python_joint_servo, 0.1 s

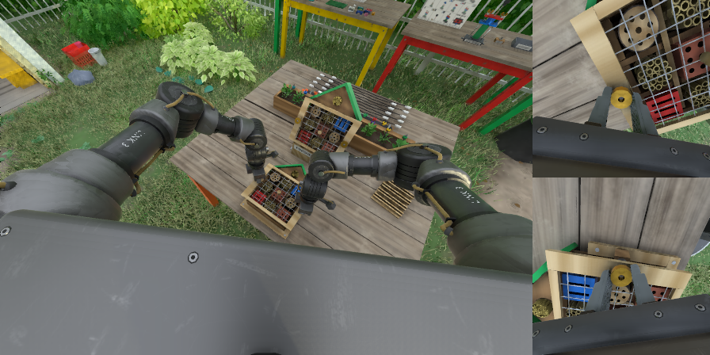R joints 62 17 -105 98 -71 -29 86, 385 -116 115, 0 0 -100, -99 12 0, 29. L joints 76 5 -125 73 -52 -4 -86, 506 97 116, 0 1 -100, -93 -38 0, 29. Torso joints 909. Base. Camera 115 8 847, 48 6 -88, 12 -99 0
right.servo_j([1.082, 0.290, -1.826, 1.708, -1.235, -0.513, 1.509])
right.gripper.move(0.029)
left.servo_j([1.326, 0.079, -2.175, 1.280, -0.915, -0.070, -1.502])
left.gripper.move(0.029)
torso.move(0.909)
base.move(0.000, 0.000, 0.000)

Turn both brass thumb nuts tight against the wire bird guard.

right.servo_j([1.078, 0.290, -1.817, 1.710, -1.242, -0.521, 1.973])
right.gripper.move(0.017)
left.servo_j([1.334, 0.072, -2.190, 1.280, -0.905, -0.058, -1.977])
left.gripper.move(0.017)
